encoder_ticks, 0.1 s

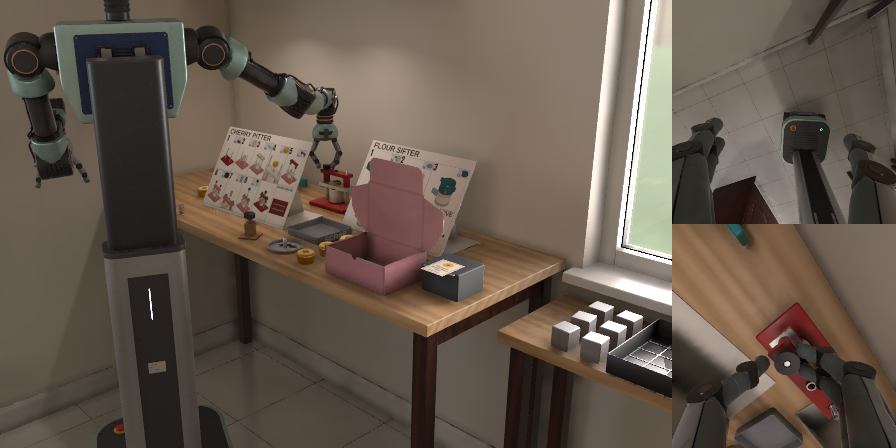R joints 16 55 54 52 -85 72, 415 -672 149, -1 0 -100, -18 -98 0, 31, tips 0 -24 145, 12 23 147, -12 23 146. L joints 13 -5 101 -5 -114 89, 472 211 159, 0 0 -100, 0 -100 0, 126, tips 0 75 145, 12 -74 147, -12 -74 147. Torso joints 901. Base. Camera -2021 75 796, 90 -29 -32, -31 -95 -1
2234,2674,2668,2639,1081,2866,31,0,-24,145,12,23,147,-12,23,146,2191,1991,3198,1987,755,3060,126,0,75,145,12,-74,147,-12,-74,147,901,0,0,2048

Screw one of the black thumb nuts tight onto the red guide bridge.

2233,2675,2665,2644,1081,2532,31,0,-24,145,12,23,147,-12,23,147,2191,1991,3198,1987,755,3060,126,0,75,145,12,-74,147,-12,-74,147,901,0,0,2048
